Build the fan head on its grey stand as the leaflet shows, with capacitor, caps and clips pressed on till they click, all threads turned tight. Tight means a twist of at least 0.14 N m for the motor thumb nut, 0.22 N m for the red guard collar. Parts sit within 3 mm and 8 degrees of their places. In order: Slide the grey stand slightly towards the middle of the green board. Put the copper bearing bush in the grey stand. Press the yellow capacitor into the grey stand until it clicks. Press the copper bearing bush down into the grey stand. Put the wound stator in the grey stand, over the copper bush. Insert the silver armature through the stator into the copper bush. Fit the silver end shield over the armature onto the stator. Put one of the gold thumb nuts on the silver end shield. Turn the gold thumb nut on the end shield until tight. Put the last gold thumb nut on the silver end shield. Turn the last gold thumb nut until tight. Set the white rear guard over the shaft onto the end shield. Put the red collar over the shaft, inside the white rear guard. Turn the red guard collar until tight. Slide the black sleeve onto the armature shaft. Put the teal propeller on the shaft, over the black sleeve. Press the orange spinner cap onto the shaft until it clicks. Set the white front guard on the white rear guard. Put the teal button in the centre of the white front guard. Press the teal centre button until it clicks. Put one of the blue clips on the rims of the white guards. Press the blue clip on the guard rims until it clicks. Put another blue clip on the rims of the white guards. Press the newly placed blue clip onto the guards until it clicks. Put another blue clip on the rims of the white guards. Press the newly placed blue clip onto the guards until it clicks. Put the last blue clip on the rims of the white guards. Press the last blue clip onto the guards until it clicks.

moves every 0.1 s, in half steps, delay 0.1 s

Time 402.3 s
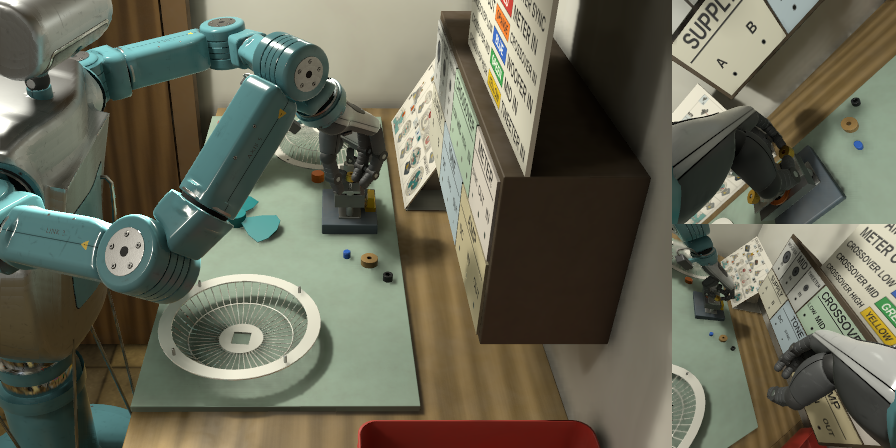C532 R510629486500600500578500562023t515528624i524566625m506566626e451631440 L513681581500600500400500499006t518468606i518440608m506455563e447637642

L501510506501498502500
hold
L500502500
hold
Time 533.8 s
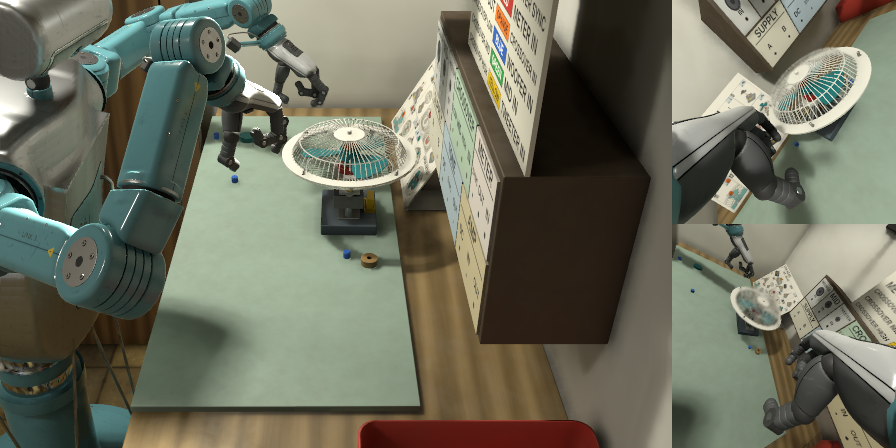C532 R477627498500600501570500571040t515509615i515584617m506544574e443627430 L484668632503600498406503535030t516484607i516421608m506456574e396641673

L439526587502510504500
L439528587502510504500e419480499
L439528587501510502500
L437528588501508502500
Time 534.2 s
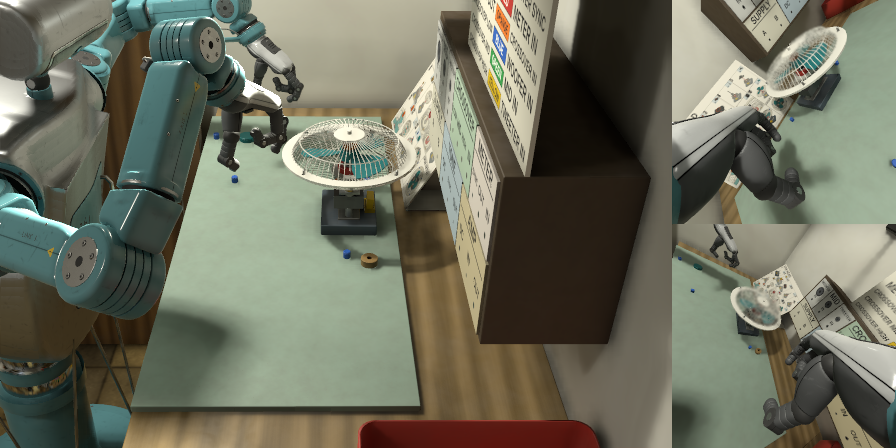C532 R477627498500600501570500571040t515509615i515584617m506544574e443627430 L471674651501600499409501541030t516484607i516421608m506456574e377636673

L439532587503508501500
L443538583503510501500
L450554573501510502500
L459570557502506504500
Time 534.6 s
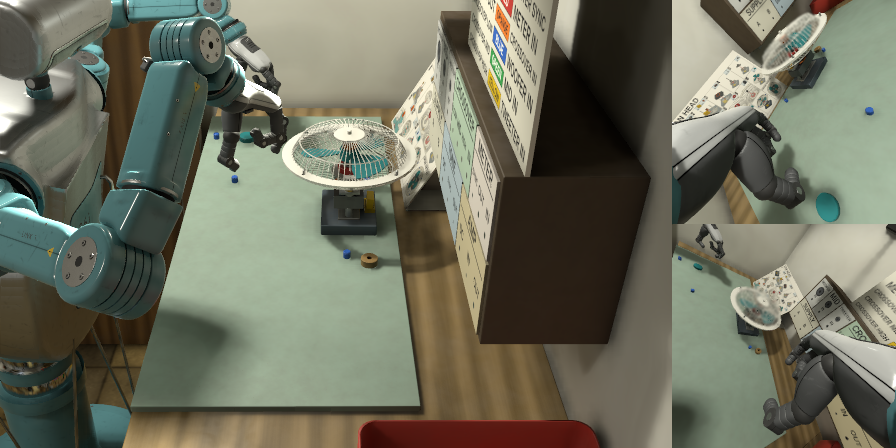C532 R477627498500600501570500571040t515509615i515584617m506544574e443627430 L458681669501600499412501547030t516484607i516421608m506456574e367634671

L475576535503504501500
L488570517
L496550506
L498530501
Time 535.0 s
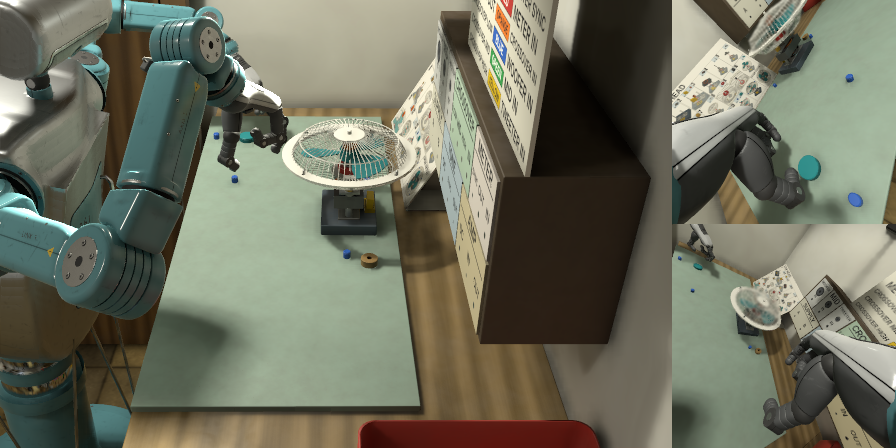C532 R477627498500600500570500571040t515509615i515584617m506544574e443627430 L453696676500600500413500549030t516484607i516421608m506456574e367635671

L500514500
hold
hold
hold
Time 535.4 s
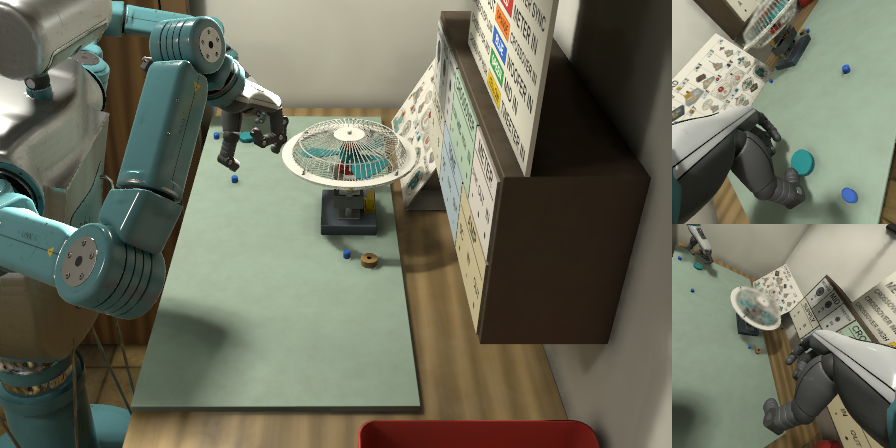C532 R477627498500600500570500571040t515509615i515584617m506544574e443627430 L453699676500600500413500549030t516484607i516421608m506456574e367635672

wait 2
L500506500
L500512500
L502526499
L502536499
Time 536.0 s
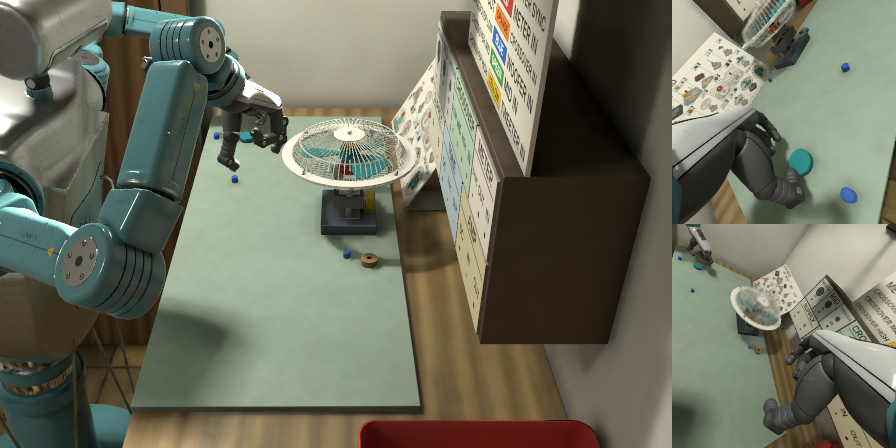C532 R477627498500600500570500571040t515509615i515584617m506544574e443627430 L453702676500600500413500549030t516484607i516421608m506456574e368635672

L501542502
L499540503
L500530500498500501500
L500520500
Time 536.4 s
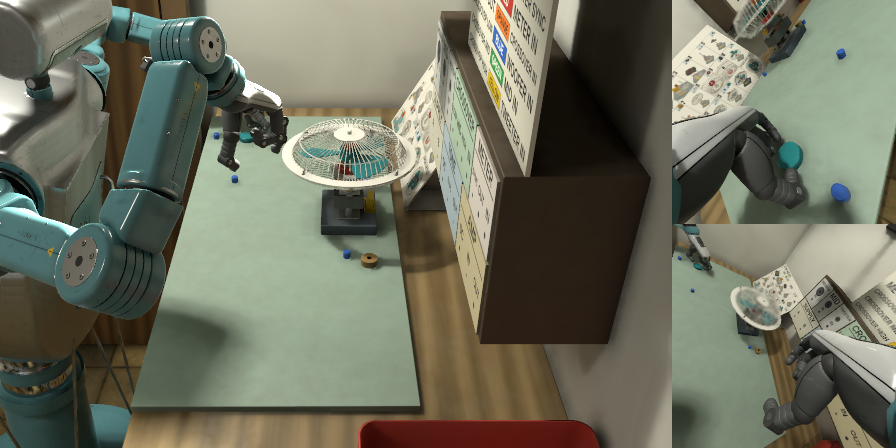C532 R477627498500600500570500571040t515509615i515584617m506544574e443627430 L453710676500600500413500549030t516484607i516421608m506456574e370637672

hold
L500502500
hold
Lt501495499i501505500
hold
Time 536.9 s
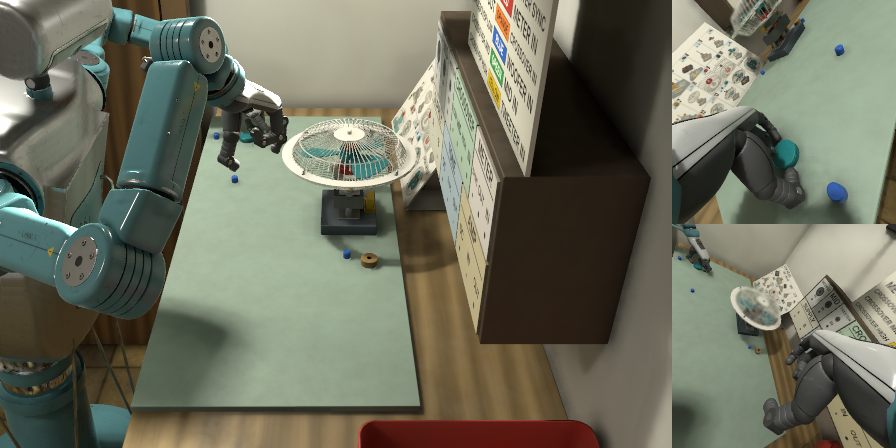C532 R477627498500600500570500571040t515509615i515584617m506544574e443627430 L453711676500600500413500550030t516484607i516422608m506456574e370637672

Lt501495500i501505500
Lt500497500i500505500
Lt500497500i500505500
Lt500501499i500501499
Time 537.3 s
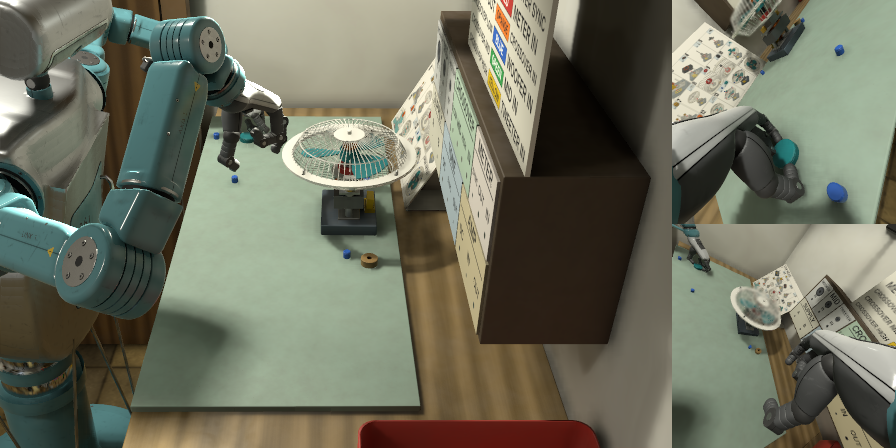C532 R477627498500600500570500571040t515509615i515584617m506544574e443627430 L453711676500600500413500549022t516479607i517428608m506456574e370637672

Lt500498499i500503498m500500498
Lt500495498i501506497m500500497
Lt500494499m500500497
Lt501493499i501507499m500500497
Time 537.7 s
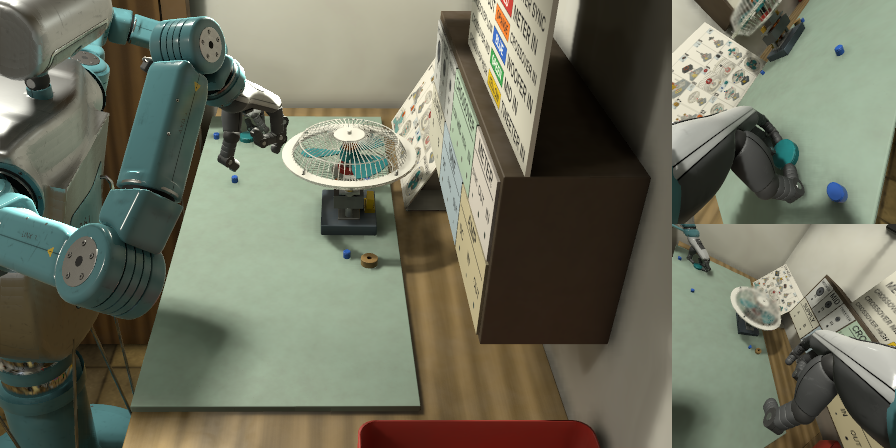C532 R477627498500600500570500571040t515509615i515584617m506544574e443627430 L453711676500600500413500549021t516479606i517429607m506456572e370637672

Lm500500497
Li501508498m500500497
Lt500493498m500500497
hold
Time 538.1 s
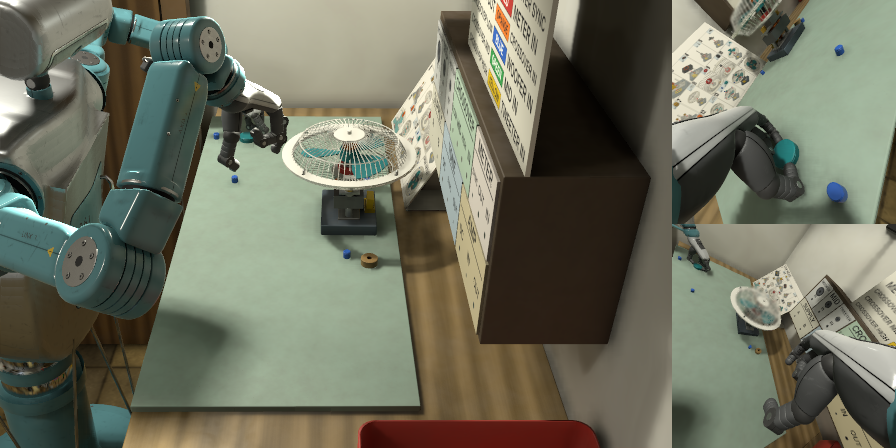C532 R477627498500600500570500571040t515509615i515584617m506544574e443627430 L453711676500600500413500549021t517479606i517429608m506456568e370637672

Lm500500497
hold
hold
L500490500m500499498
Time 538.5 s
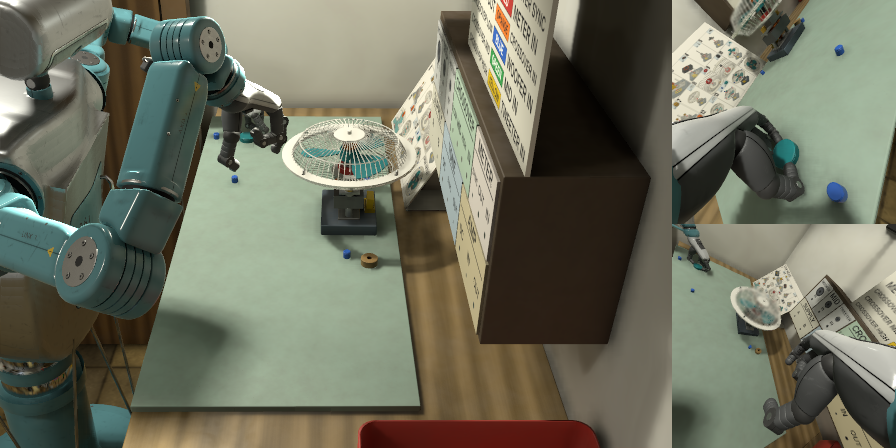C532 R477627498500600500570500571040t515509615i515584617m506544574e443627430 L453711676500600500413500549021t517478606i517429608m506456564e370637672

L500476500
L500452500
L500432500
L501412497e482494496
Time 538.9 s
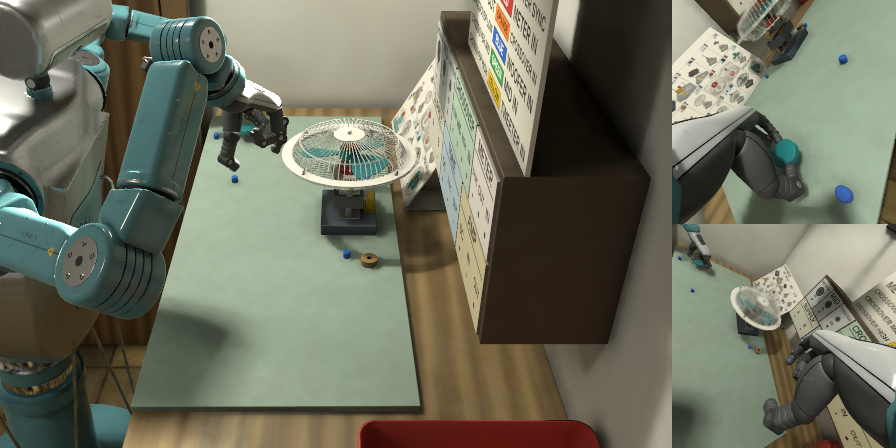C532 R477627498500600500570500571040t515509615i515584617m506544574e443627430 L453701676500600500413500549021t517478606i517429608m506455563e368635672

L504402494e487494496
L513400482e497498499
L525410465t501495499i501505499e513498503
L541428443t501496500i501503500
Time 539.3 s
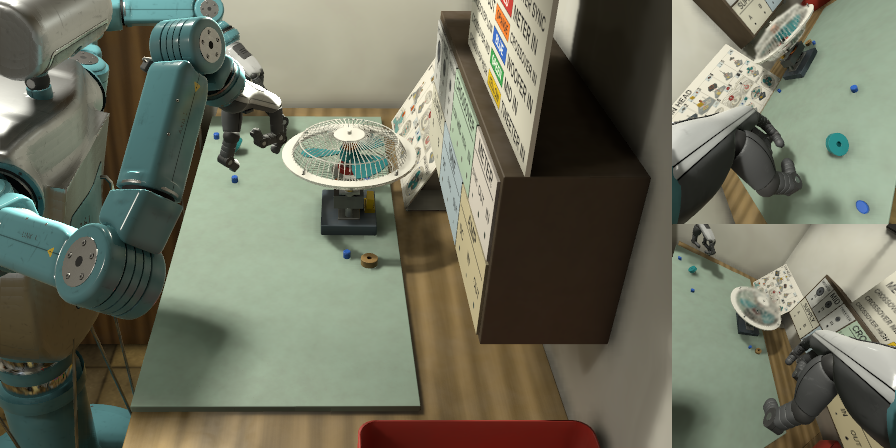C532 R477627498500600500570500571040t515509615i515584617m506544574e443627430 L456681672500600500413500549010t517471605i518437605m506455563e367634672

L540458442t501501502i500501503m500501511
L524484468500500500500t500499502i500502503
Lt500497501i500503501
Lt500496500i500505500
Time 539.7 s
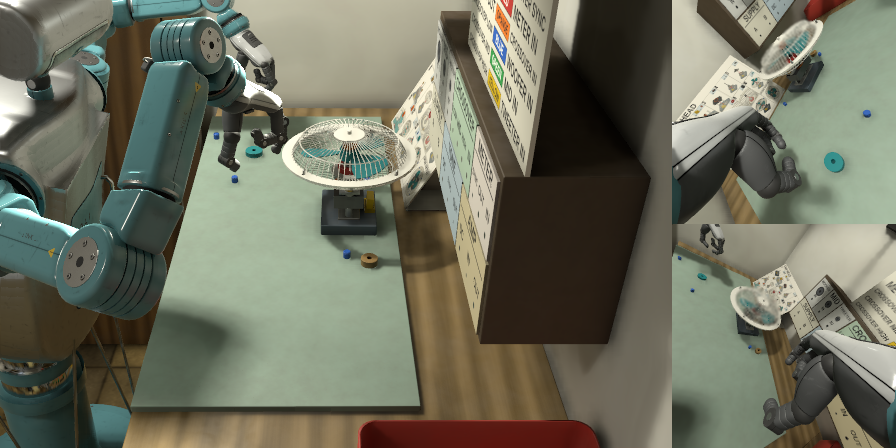C532 R477627498500600500570500571040t515509615i515584617m506544574e443627430 L461675665500600500413500549006t518469607i518440608m506457573e372635672

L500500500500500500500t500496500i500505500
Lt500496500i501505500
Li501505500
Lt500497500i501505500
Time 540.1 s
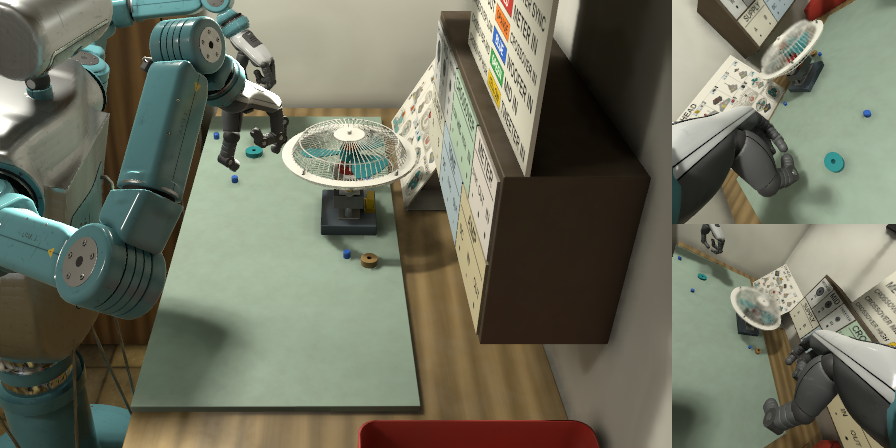C532 R477627498500600500570500571040t515509615i515584617m506544574e443627430 L461675665500600500413500549000t518464607i519446608m506456574e372635672

Li500503500
Lt500501503i499499503
Lt500511512i496483514
Lt500528518i496462518
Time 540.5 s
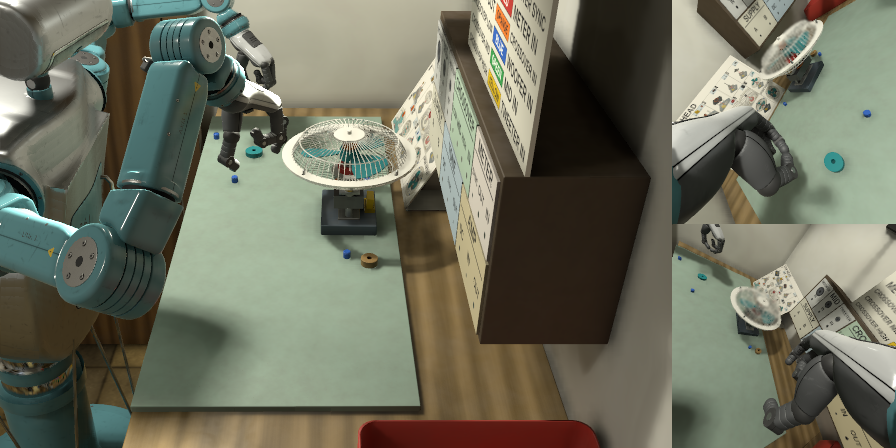C532 R477627498500600500570500571040t515509615i515584617m506544574e443627430 L461675665500600500413500549002t518466612i518443615m507456574e372635672

Lt497540513i496454510
Lt500535504i499469501
Lt499519499i501486498
Lt499510498i501494498
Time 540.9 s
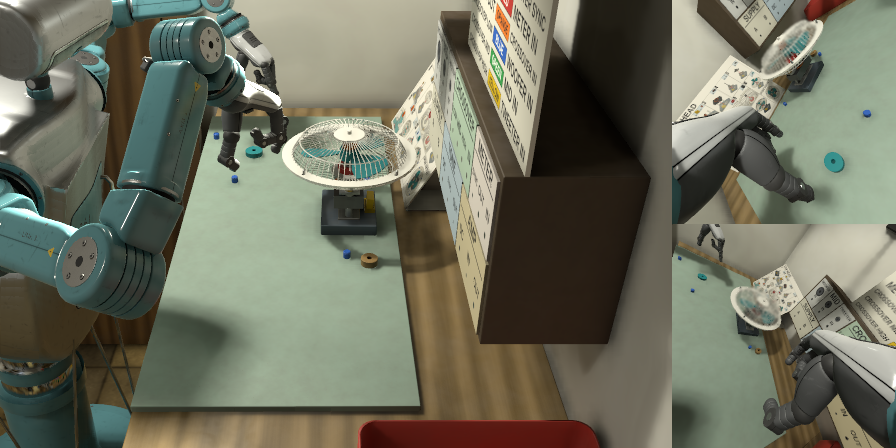C532 R477627498500600500570500571040t515509615i515584617m506544574e443627430 L461675665500600500413500549066t517508624i515398625m506456574e372635672

Li501496499
hold
Lt500492501i500505501
L500502500496498502500t500489501i500512501
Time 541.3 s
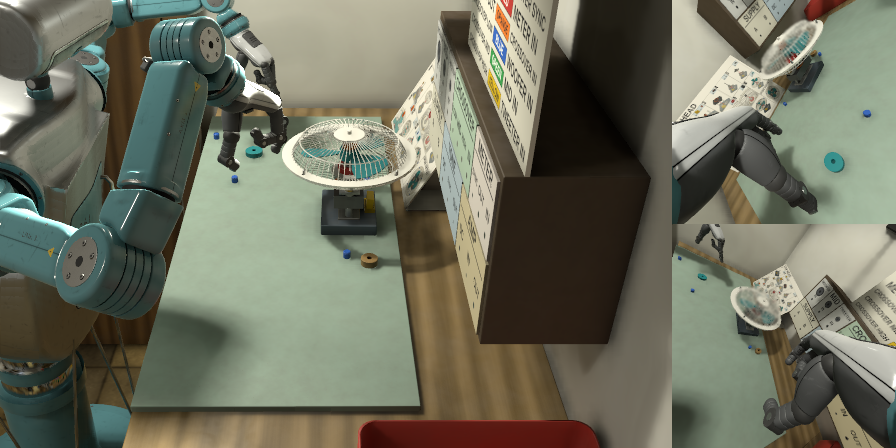C532 R477627498500600500570500571040t515509615i515584617m506544574e443627430 L461675665500600500413500549068t516510624i515398625m506456574e372635672

L500508500491494505500t500486501i500512501
L499514498488488506500t500488500i500507499
L499516498482484509500t500488500i500508499
L499520498479482511500t500494500i500510500
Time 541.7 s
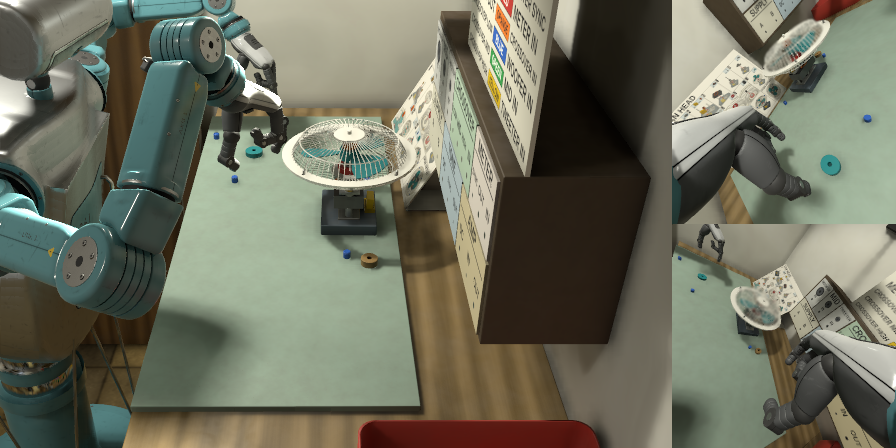C532 R477627498500600500570500571040t515509615i515584617m506544574e443627430 L461678664495599491409500542044t516493624i515412626m506456574e372635673

L499524498474480511500t500495500i500504500
L499524498473478509500t500496500i500504500
L497524499473478509500t499500500i500501500
L497524499472478507500t500497500i500505500m500500499
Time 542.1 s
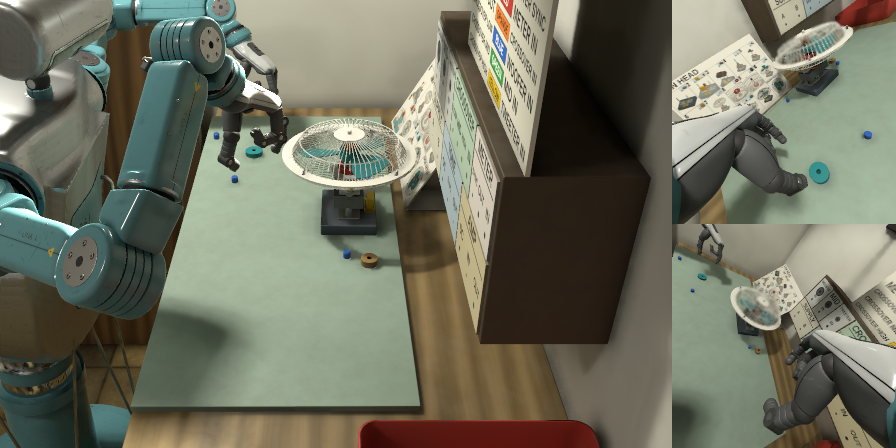C532 R477627498500600500570500571040t515509615i515584617m506544574e443627430 L461683663491595471404499528036t515488625i515419626m506456574e373635673

L497524499471478506500t500501500i499500500m500500501
L496526497473478505500t500496500i500504500m499500500
L496526497473478505500t500499500i500499500m500500501
L496526497472478503500
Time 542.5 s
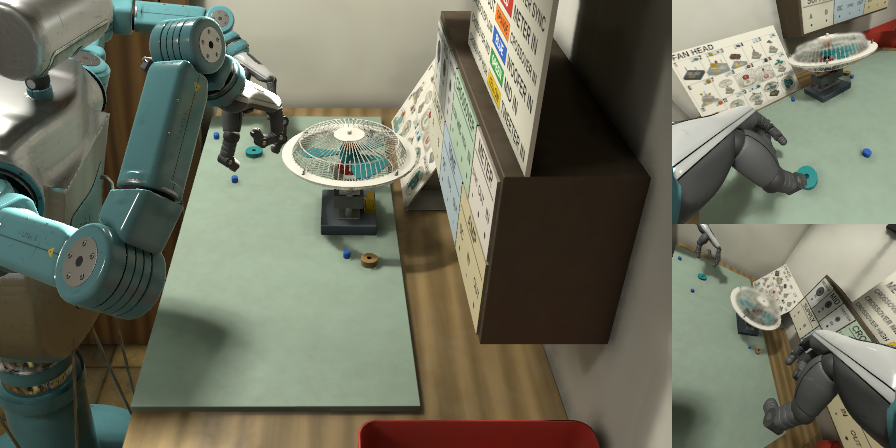C532 R477627498500600500570500571040t515509615i515584617m506544574e443627430 L460688661494587450401499512032t515486625i515422626m506456574e371635673

L495526498471480501500
L495526498470480499500
L496526497470478499500
L494526496472478498500e486520498
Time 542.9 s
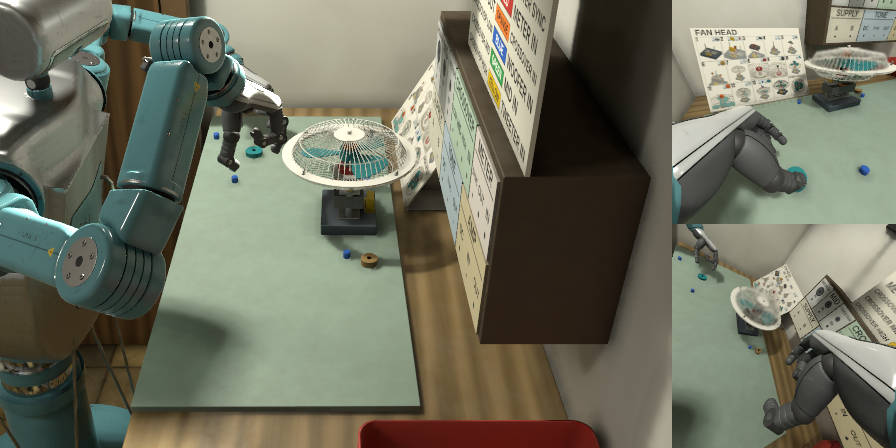C532 R477627498500600500570500571040t515509615i515584617m506544574e443627430 L460693660502574432400500496033t515487625i515420626m506456574e370637672

L494526496474478497500e480526497
L495526496471478497500e482528496
L495526496473480496500e485534497
L495522498478482496500e473542491
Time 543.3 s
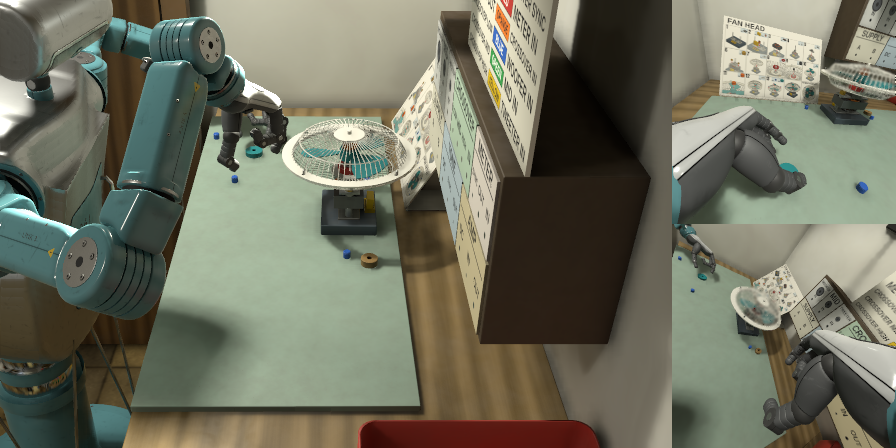C532 R477627498500600500570500571040t515509615i515584617m506544574e443627430 L459698659516558420402500481033t515487625i515420626m506456574e366643672

L494516496482486496500e478540493
L498512496487492497500e486530494
L499506498495496498500
hold
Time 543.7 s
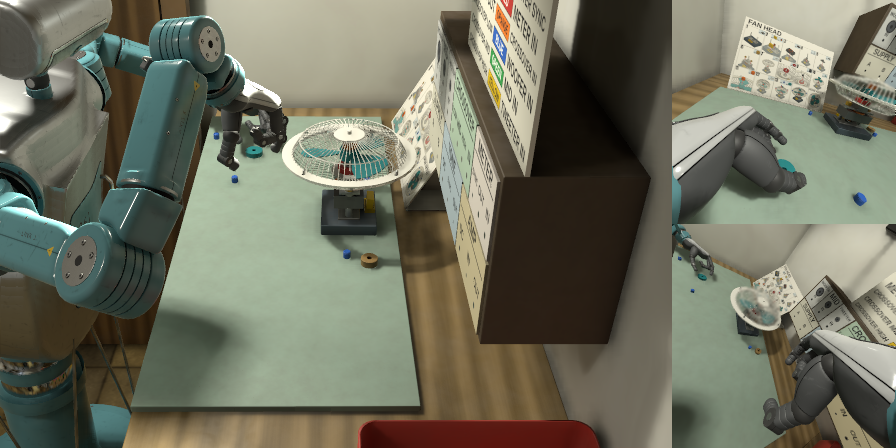C532 R477627498500600500570500571040t515509615i515584617m506544574e443627430 L458700658523550417404500474033t515487625i515420626m506456574e363650670

hold
L500500500
hold
L500504500
L498510501
L498518501
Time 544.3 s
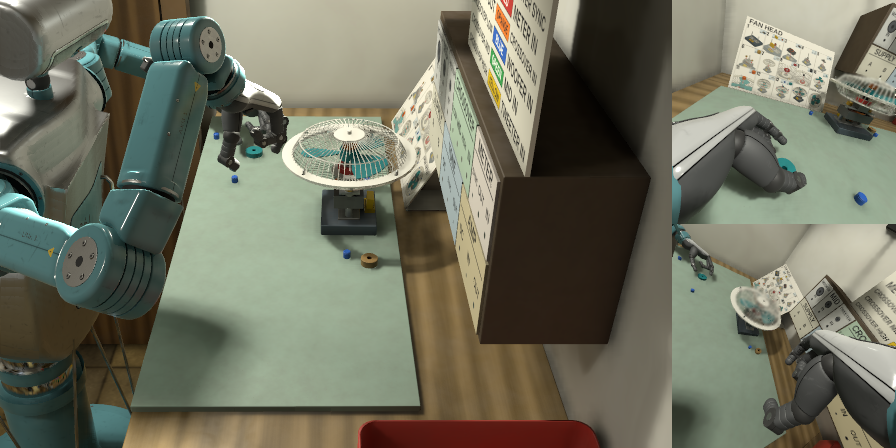C532 R477627498500600500570500571040t515509615i515584617m506544574e443627430 L458701658523550417404500473033t515487625i515420626m506456574e363650670

L498528501
L500530500
L500526500
L498516501
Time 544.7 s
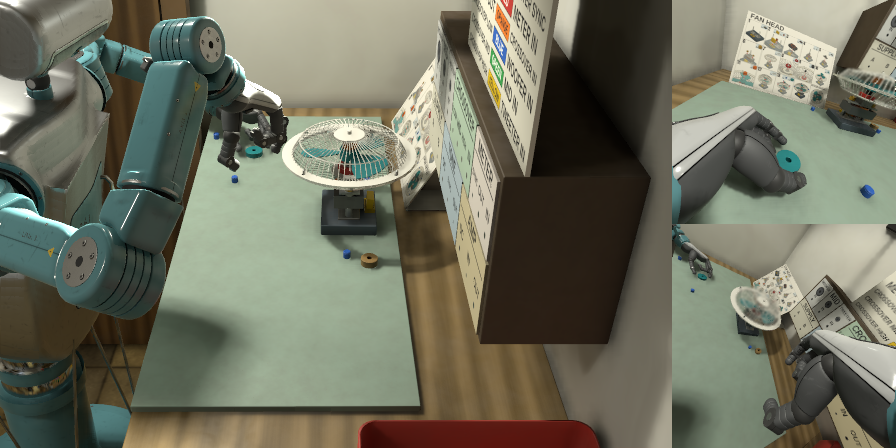C532 R477627498500600500570500571040t515509615i515584617m506544574e443627430 L458706658523550417404500473033t515487625i515420626m506456574e364653670

hold
L500502500500498500500
Lt499498500i500502500
Lt499495500i500505500e496510497
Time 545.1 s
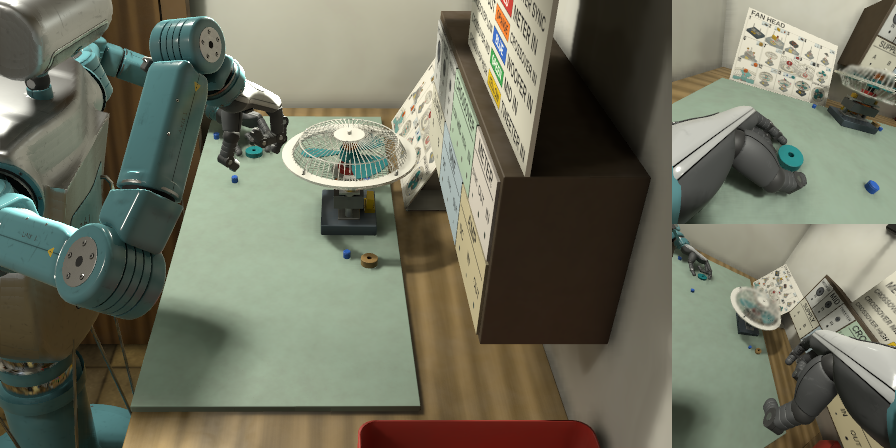C532 R477627498500600500570500571040t515509615i515584617m506544574e443627430 L458708658524550417404500473033t516487625i515420626m506456574e364654670

hold
Lt499495500i500506500
Lt499496500i500506500
Lt499496500i500506500
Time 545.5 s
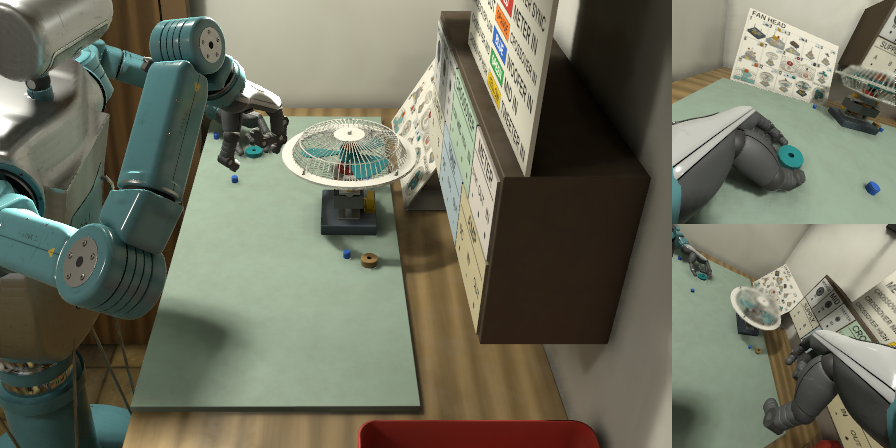C532 R477627498500600500570500571040t515509615i515584617m506544574e443627430 L458708658524550417404500473026t516482625i515426626m506456574e363655670

Lt499495500i500506500
Lt499495500i500506500
Lt499498499i500503499
Lt499494498i500507498m500500498
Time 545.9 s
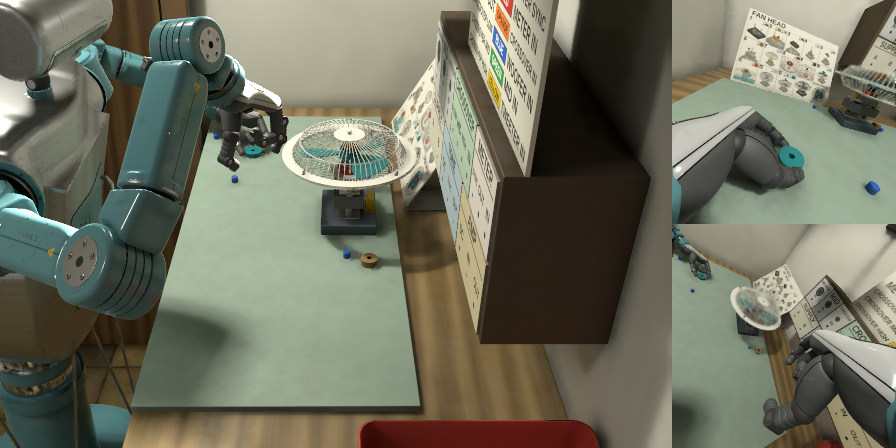C532 R477627498500600500570500571040t515509615i515584617m506544574e443627430 L458708658524550417404500473021t516480625i515430626m507456574e363655670

Lt500492498i501509497m500500497
Lt500494499i501505499m500500497
Lt499496499i500504499m500500497
Lm500500497e499508498
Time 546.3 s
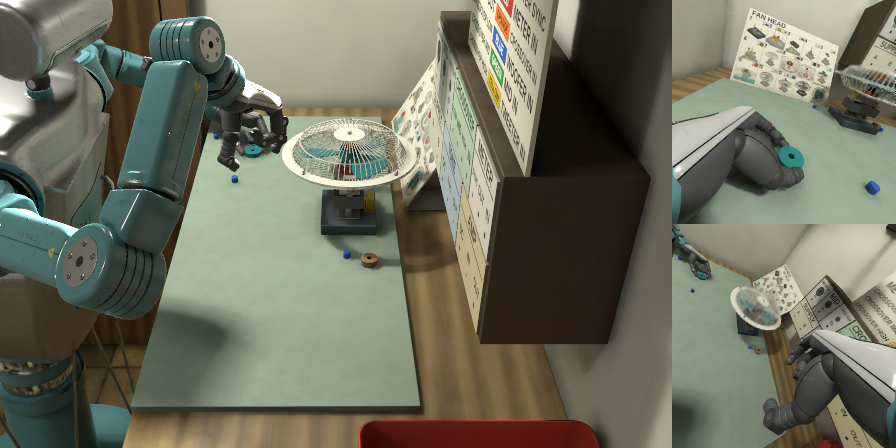C532 R477627498500600500570500571040t515509615i515584617m506544574e443627430 L458708658524550417404500473021t516479624i516431625m507456571e363655670

Lm500500497
Lt500495500e499510498
hold
Li501505499m500500499e493512495
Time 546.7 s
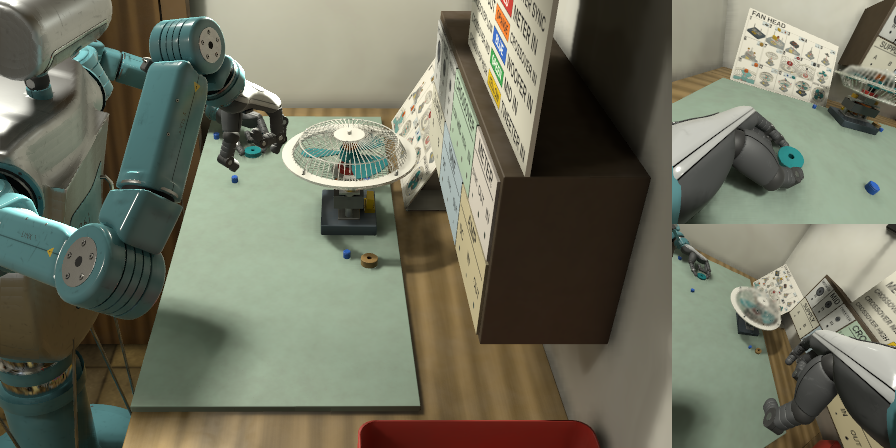C532 R477627498500600500570500571040t515509615i515584617m506544574e443627430 L458708658524550417404500473021t516480624i515431625m507456568e363656669

Lt500493499i501506499
Lt500492499i501507499m500500498
Lt499496499i500504499
hold
Lm500500501
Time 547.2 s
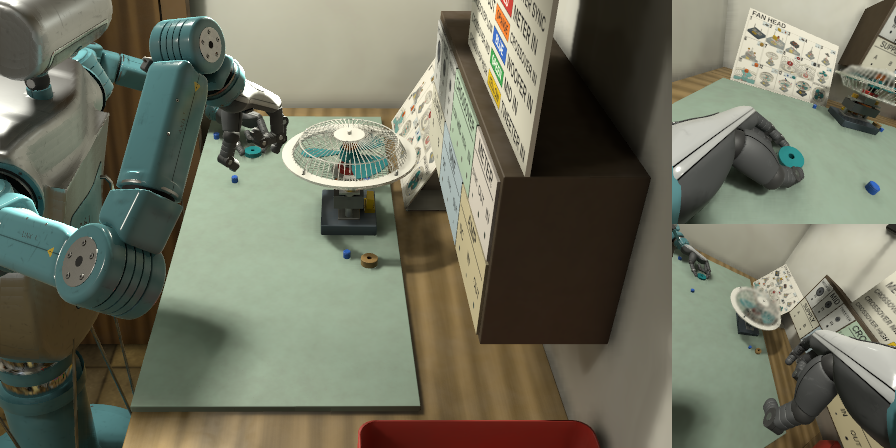C532 R477627498500600500570500571040t515509615i515584617m506544574e443627430 L458708658524550417404500473021t516480624i515431625m507456567e362658669

Lt500495499
Le499508498
hold
Lt500494499i501505499e498512496
Lt500493499i501506499m500500499
L500492500503500501500t499495500i500505500
